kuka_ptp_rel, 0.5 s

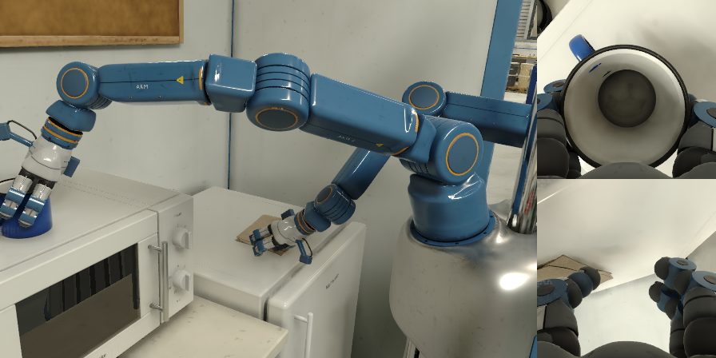R joints -42 93 26 83 42 -46 -128, 334 398 898, 53 52 -67, -44 84 31, 50, tips 0 -37 116, 15 35 117, -15 35 118. L joints -80 -49 -121 43 -65 58 121, 123 892 1124, 0 50 -87, 100 0 0, 72, tips 0 48 116, 15 -46 118, -15 -48 118. Torso joints 286. Camera -715 722 1426, 91 -27 -31, -27 -96 5

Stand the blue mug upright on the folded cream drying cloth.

R: PTP_REL {A1 -0.02, A2 0.03, A3 -0.01, A4 -0.08, A5 0.04, A6 0.04, A7 -0.05}
R: GRIP(49.9)
L: PTP_REL {A1 3.03, A2 4.25, A3 1.31, A4 5.49, A5 1.25, A6 0.48, A7 2.13}
L: GRIP(57.5)
